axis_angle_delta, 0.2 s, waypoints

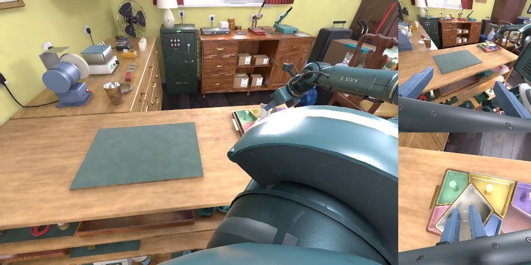R 225 -719 120, 52 -20 -83, -37 -93 0, 17. L 356 287 365, 19 -94 -28, -98 -16 -13, 110. Base. Head -52 40. Camera 81 -68 491, 47 -61 -64, -79 -61 0

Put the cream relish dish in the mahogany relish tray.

right position: -4.0 -3.5 -0.2; rotation: -0.04 0.06 1.00 7.0; gripper: 0.0
left position: 0.0 0.0 0.0
base: 0.0 0.0 0.0
head: 0.1 0.0
